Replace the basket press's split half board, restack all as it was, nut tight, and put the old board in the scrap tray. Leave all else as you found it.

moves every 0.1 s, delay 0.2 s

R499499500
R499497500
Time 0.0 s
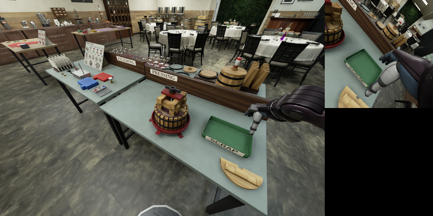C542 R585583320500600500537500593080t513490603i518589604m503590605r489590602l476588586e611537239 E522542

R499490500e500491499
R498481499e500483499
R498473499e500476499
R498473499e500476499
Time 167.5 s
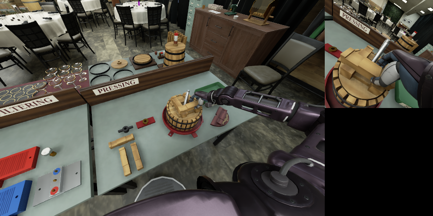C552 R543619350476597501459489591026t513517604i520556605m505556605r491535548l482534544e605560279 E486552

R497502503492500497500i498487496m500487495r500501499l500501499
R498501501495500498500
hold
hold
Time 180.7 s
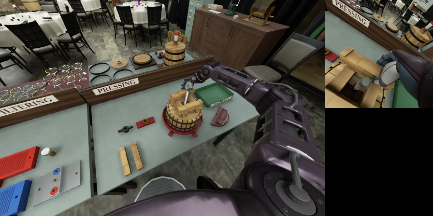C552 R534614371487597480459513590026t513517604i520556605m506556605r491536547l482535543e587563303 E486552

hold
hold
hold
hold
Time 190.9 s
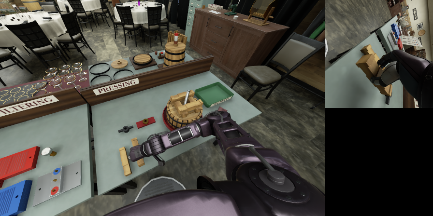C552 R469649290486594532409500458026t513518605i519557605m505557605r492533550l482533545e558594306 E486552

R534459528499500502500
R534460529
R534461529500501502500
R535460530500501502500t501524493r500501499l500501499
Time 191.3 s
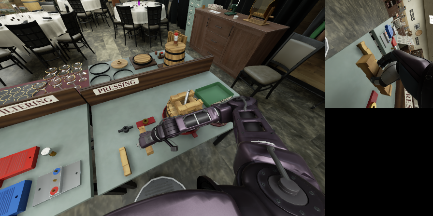C552 R483630302483594531409497459026t513518605i519557605m505557605r492534548l482534544e576572309 E486552

R535460530500501502500
R535461530500501502500
R534461530500501502500
R534460530500500502500r499501499
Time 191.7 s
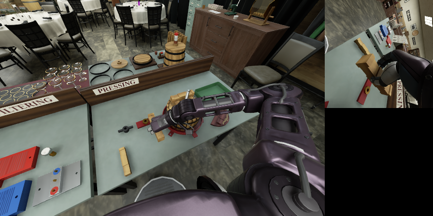C552 R494617312481593531409495460026t513518605i519557605m505557605r492535548l482535543e586559304 E486552

R534460529500500502500
R534460529499500503500
R535462529
R536463530500500502500
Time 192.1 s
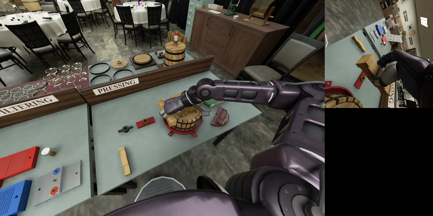C552 R509601325478592531408492461026t513518605i519557605m505557605r491536547l482535543e598551292 E486552

R538467531500501502500
R540471532500501502500
R542479534500501502500e501495497
R544490536e499496501
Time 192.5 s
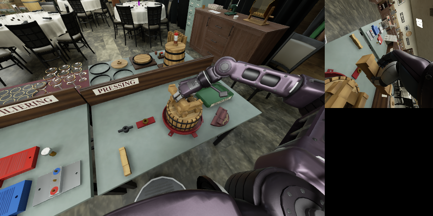C552 R524587337475592531408488461026t513518605i519557605m505557605r491536547l482535543e601550288 E486552

R542507535500500501500
R538524532
R529540525500500500500
R518550517
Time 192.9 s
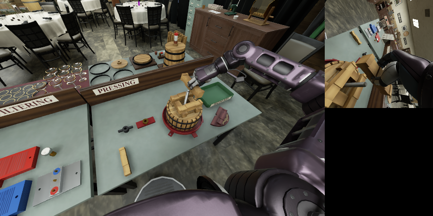C552 R540585350473591530409486461026t513518605i519557605m505557605r491536547l482535543e600550290 E486552

R509550509
R503541503
R500527499
R499513498
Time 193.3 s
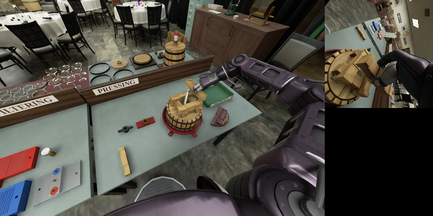C552 R547601356473591530409486462026t513518605i519557605m505557605r491536547l482535543e598554292 E486552

hold
hold
hold
hold
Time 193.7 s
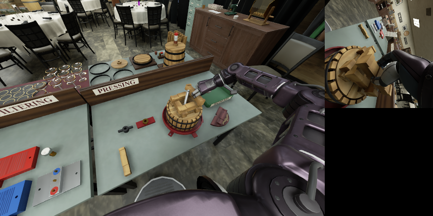C552 R547608356473591530409486462026t513518605i519557605m505557605r491536547l482535543e597557293 E486552

hold
hold
hold
Rt500524493
R499498499
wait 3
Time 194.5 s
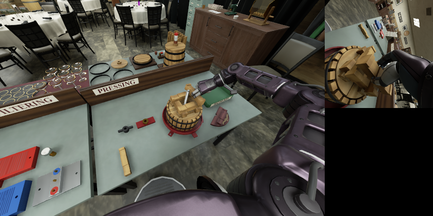C552 R547608356473591531409486462026t512518604i519557605m505557605r491536547l482535543e597556293 E486552

R498503499501501500500
R497506499
R498508498501501500500
R498506499
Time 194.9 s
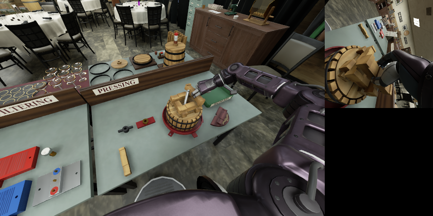C552 R547609357474591531408486462026t512518604i519557605m505557605r491536547l482535543e597557293 E486552

R500504499
R500502499501500498500
R499503499502500495500e501494499
R497504499503500492500
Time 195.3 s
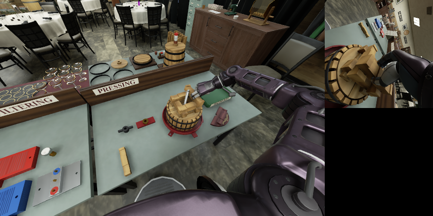C552 R547611357474591532408487463026t511518604i519557605m504557605r491536547l482535543e597557293 E486552

R497504499504500491500t503524493i500488497
R497505499503500491500
R498505499502500494500
hold
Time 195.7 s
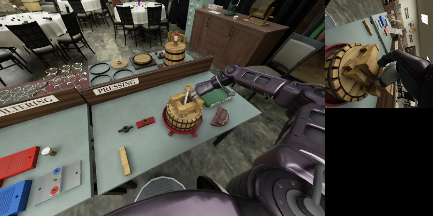C552 R546611357483592537407498462026t511518604i520557605m504557605r491536547l482535543e598555293 E486552

hold
hold
R499498500499500500500
R500493500499500501500
R500490501498500503500t504524493
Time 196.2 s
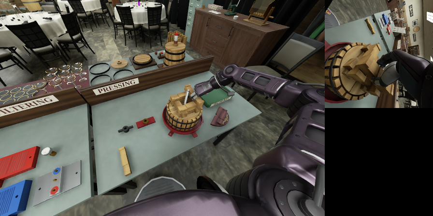C552 R546611356485592537407500463026t511518604i520557605m504557605r491536547l482535543e598555293 E486552

R500489500498500505500
R500492499498500506500
R500494499498500506500
R500495500497500506500
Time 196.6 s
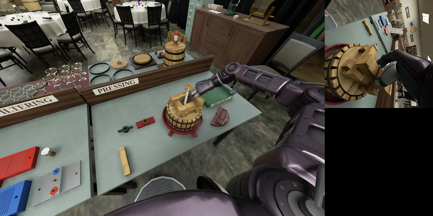C552 R546608356481592535407495463026t513518605i521557605m505557605r491536547l482535543e598554292 E486552

R500496500497499505500
R500499500
R499502499
hold
